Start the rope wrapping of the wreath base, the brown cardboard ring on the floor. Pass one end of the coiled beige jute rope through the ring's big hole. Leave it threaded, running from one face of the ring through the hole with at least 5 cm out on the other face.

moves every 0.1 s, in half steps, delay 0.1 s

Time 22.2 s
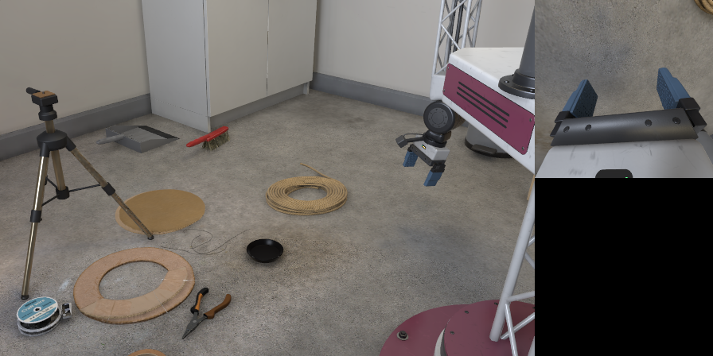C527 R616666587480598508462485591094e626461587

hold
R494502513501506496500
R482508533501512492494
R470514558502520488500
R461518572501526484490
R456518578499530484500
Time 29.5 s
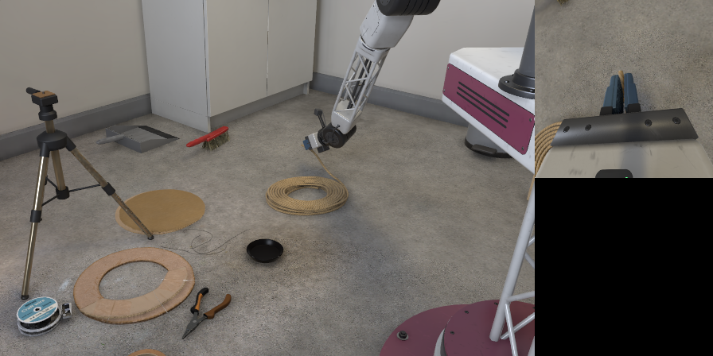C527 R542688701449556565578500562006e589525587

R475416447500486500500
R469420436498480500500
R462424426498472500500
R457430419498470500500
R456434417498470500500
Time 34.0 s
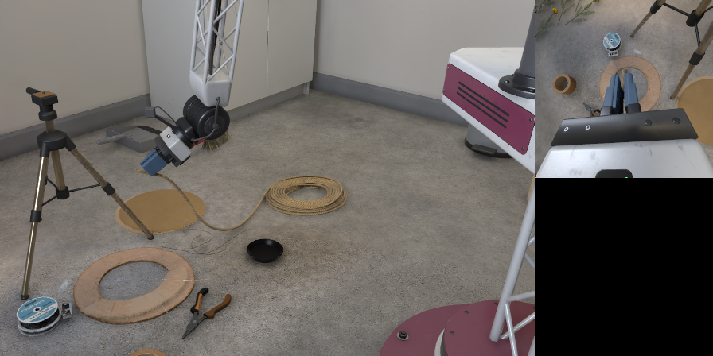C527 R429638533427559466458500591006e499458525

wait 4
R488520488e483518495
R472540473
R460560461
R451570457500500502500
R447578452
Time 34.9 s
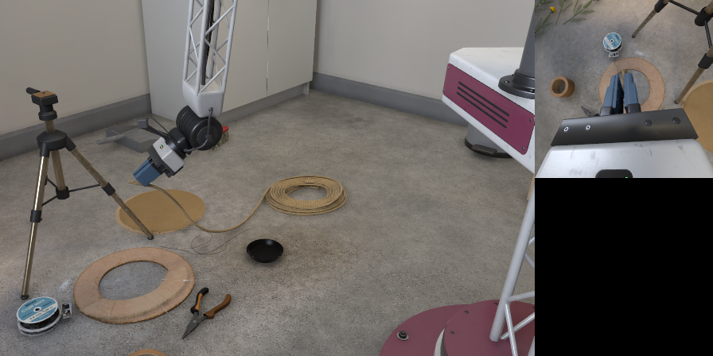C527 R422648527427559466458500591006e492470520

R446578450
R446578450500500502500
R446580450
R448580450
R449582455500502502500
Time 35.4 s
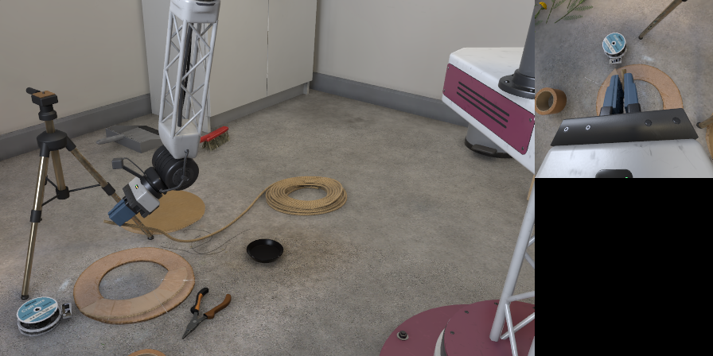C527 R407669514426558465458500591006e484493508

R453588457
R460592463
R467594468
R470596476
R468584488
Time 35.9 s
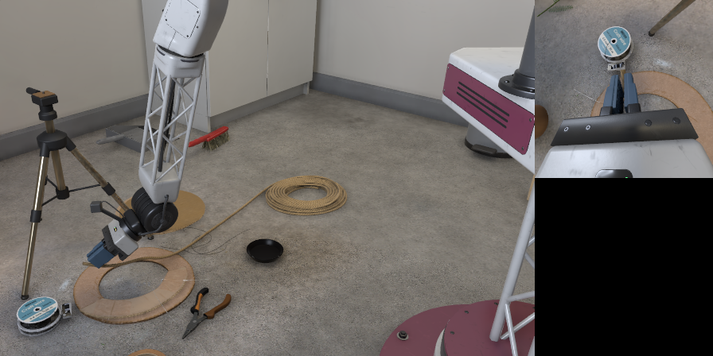C527 R396694504426557466458500591006e482521498

R463570502
R461554513
R462542518
R473532514
R487528504500500500520
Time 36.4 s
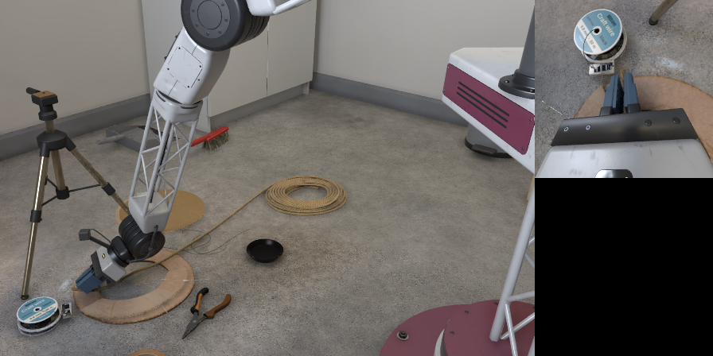C527 R386710505426557466458500591006e485541495

R496518499
hold
R500502500
hold
hold
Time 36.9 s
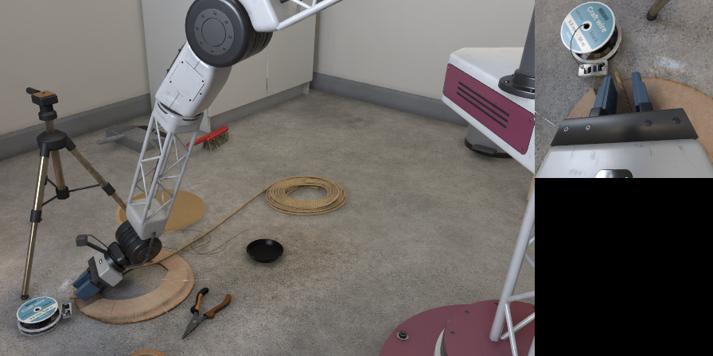C527 R385713506426557466458500591026e485544494

hold
hold
hold
R504472503500500500504
R511444508500502500515
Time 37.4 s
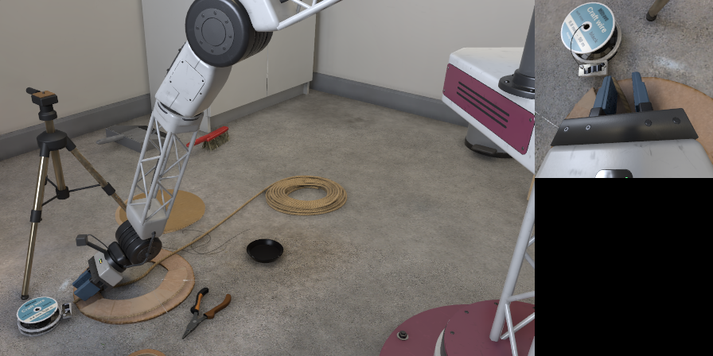C527 R385712506426557466458500591026e485541495

R521430530500504498500
R538440551501508496526
R545462577501514496500
R555492591501520494529
R558508597501522492500e524486561
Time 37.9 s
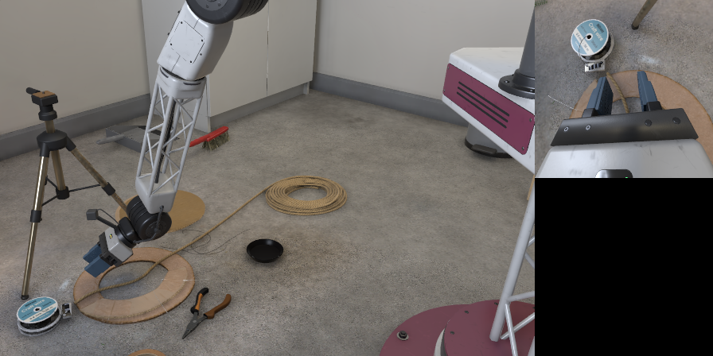C527 R394698519424559472466501594055e486524506

R556510597503520492509
R552510588503518494500
R545508579501516494506
R537508567501514494500
R531506556503512496503
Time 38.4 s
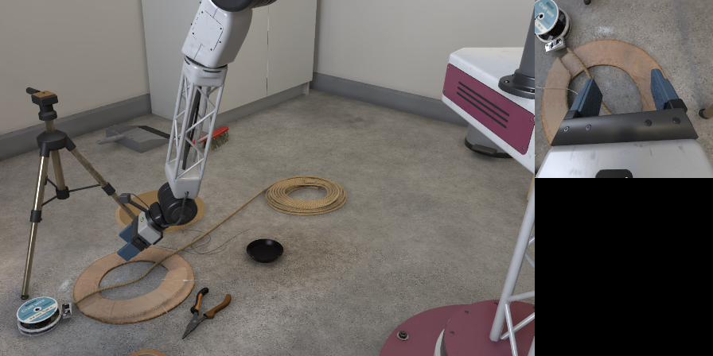C527 R409701542424564486483501599076e494523519

R525504543502510498500
R517504531500508498500
R511502520
R506502511
R503500505500502500500
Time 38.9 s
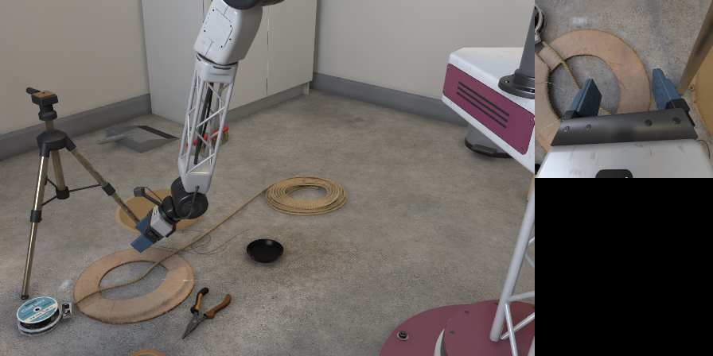C527 R414702551425565492489500599079e497523523

hold
hold
hold
R491520505
R484542507
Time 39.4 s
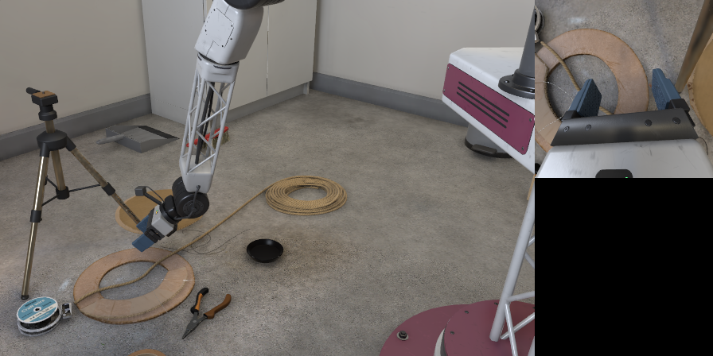C527 R413703552425565493490500600079e497525523

R484548507
R484540507
R491536505
R498532502
R500516502
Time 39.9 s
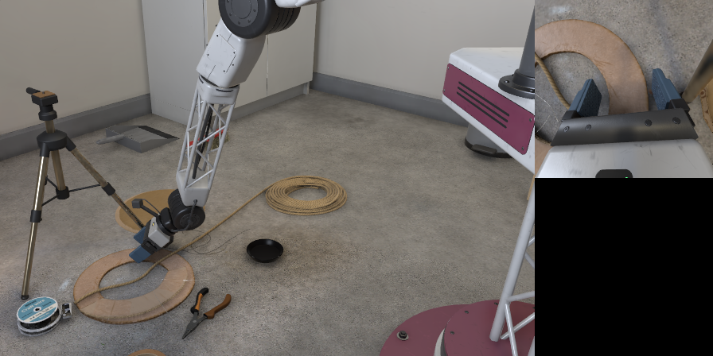C527 R410714554425565492490500600079e499538521

hold
hold
R500502500500500500481
hold
hold
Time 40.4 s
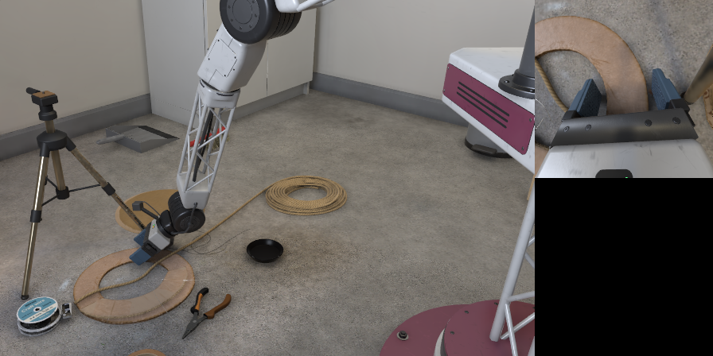C527 R410715554425565493490500600074e499539521

hold
hold
hold
R500500500500500500494
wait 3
R498496500497500504500
R498490500495500507500
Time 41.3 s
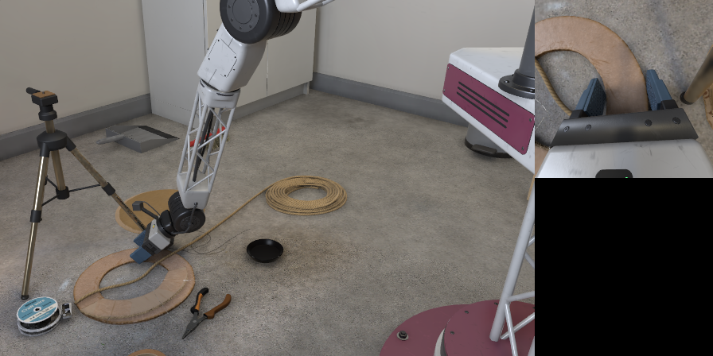C527 R410714554424565492490500600065e499539521

R500488500492500509500
R498486498492500511500
R496486497492500511500
R493486495492500511500
R484490489492500509500
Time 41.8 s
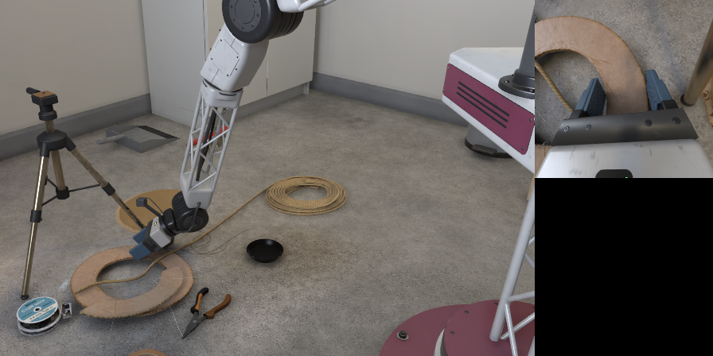C527 R410711553418557488490506599065e501539522

R473494479
R468496476
R468498476
R468500476498500502500
R466500476
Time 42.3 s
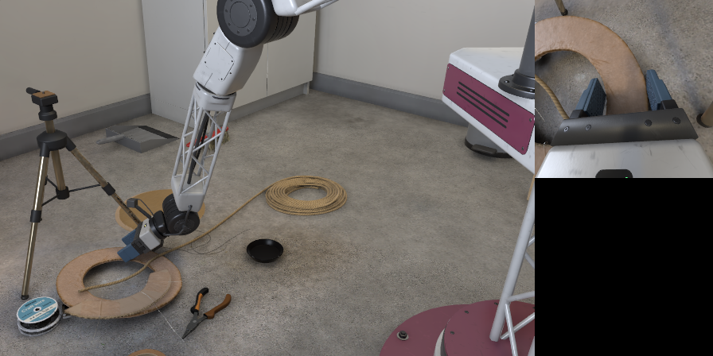C527 R401710547417554487490508599065e497541517

R467498478
R473498481500500502500
R484498487
hold
hold
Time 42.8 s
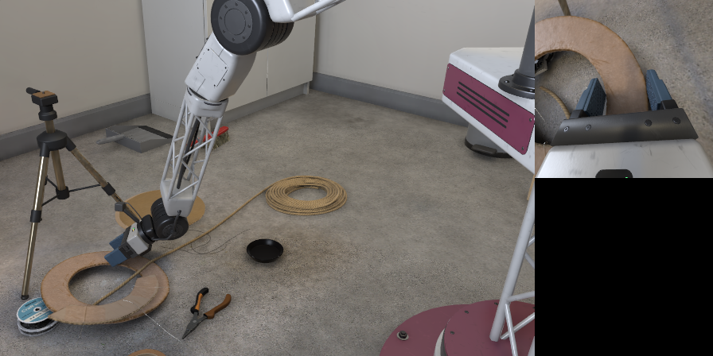C527 R395710543416553487490508599065e495542513

R500500500498500500500
R500500500
hold
R504500501
R516500511
R531500522
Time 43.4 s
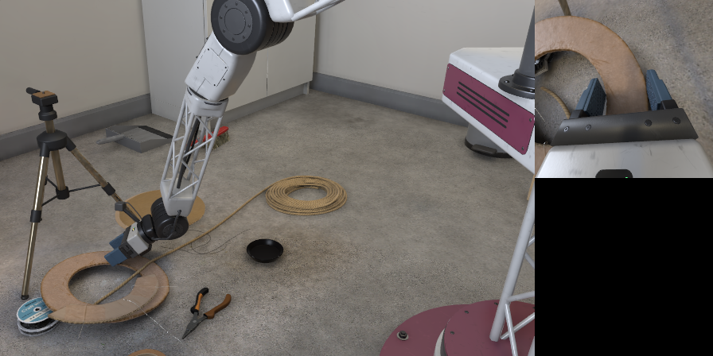C527 R397710544416553487490508599065e496542514

R538502527500500498500
R540502529
R538502529500500498500
R536504527503500496500
R532506526505500493500
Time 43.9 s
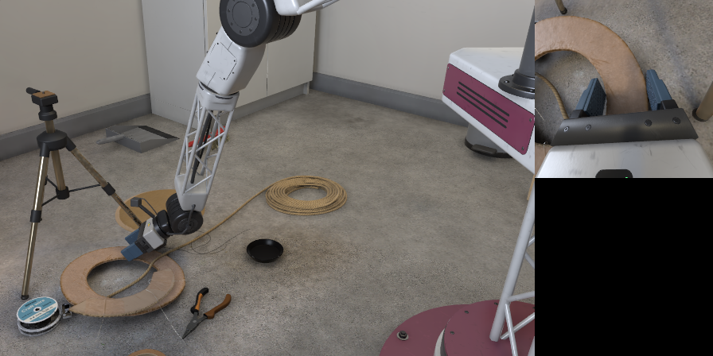C527 R407710551417555488490507599065e500540521

R530508526506500491500
R525508521503500492500
R520510516503500492500
R512508512503500494500
R507506507503500494500
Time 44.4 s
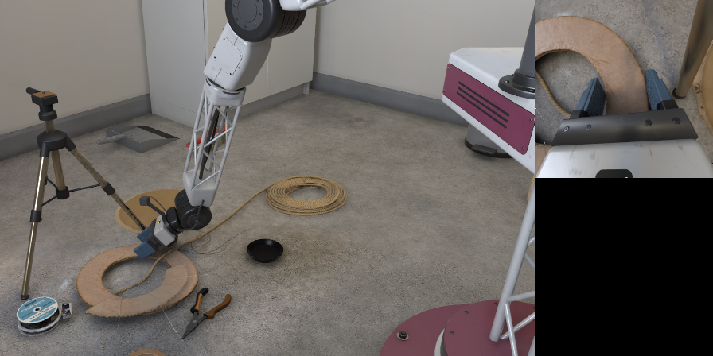C527 R413713557421561490490503599065e502539524

R506506503503500494500
R506506503503500496500
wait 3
R500500500500500500510
R500500500500500500509
hold
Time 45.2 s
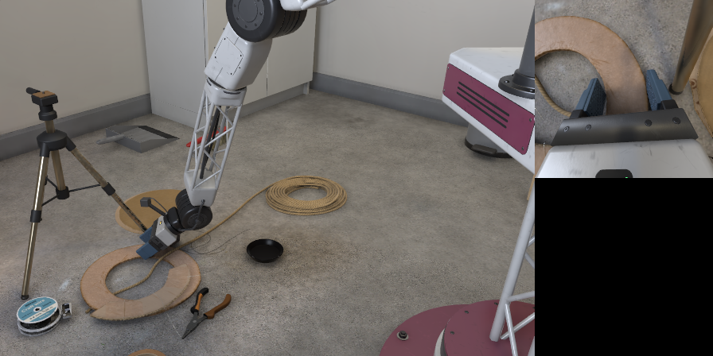C527 R414714557423563491490502600065e502539524

hold
hold
hold
R502486498
R507460497
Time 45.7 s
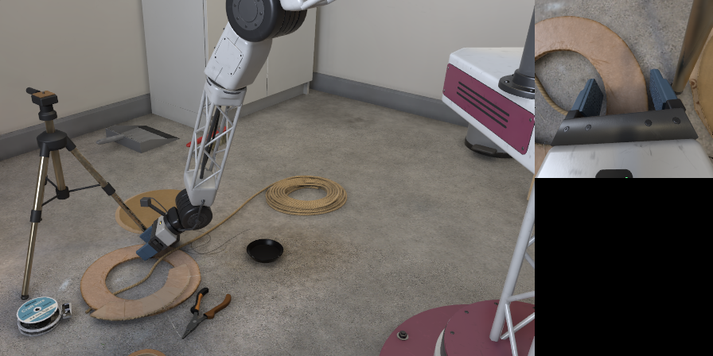C527 R414713557423563491490502599074e502537525

R506432491
R506414477500496500500e472398507
R501410458500492502507
R496412440499490504500
R492416430499490504512
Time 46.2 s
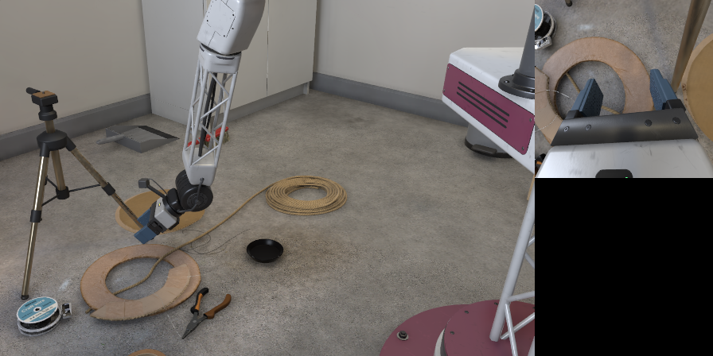C527 R415691549422562488486501599074e496513525

R490420427499488504500
R492426432499488504504
R493434436500490502500
R493442446500492502500
R493450456499492504500
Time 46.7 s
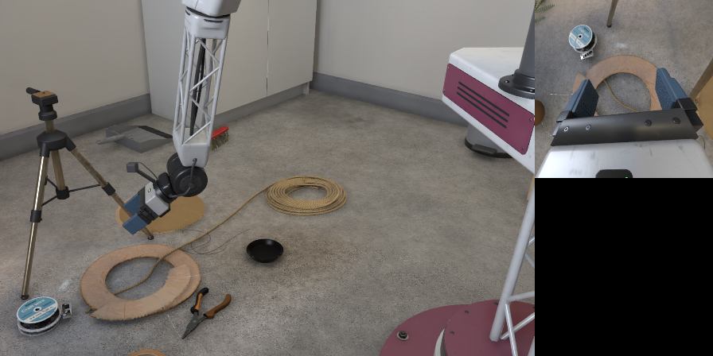C527 R413672532422560482477500597090e490492517

R496462463499492504504
R495470473
R497480481500496500500
R498486489
R499494496
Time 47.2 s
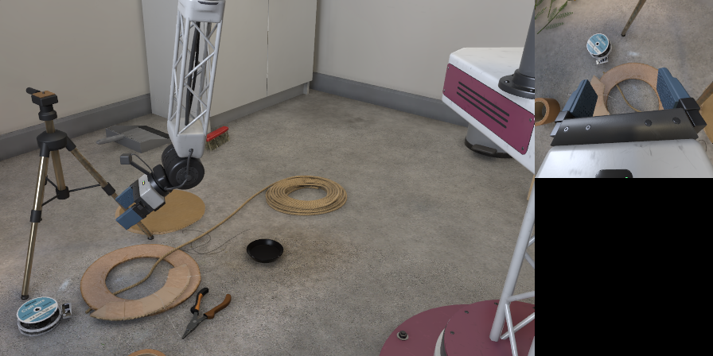C527 R412665525422559478473500596094e488485514

hold
hold
hold
R500500500
hold
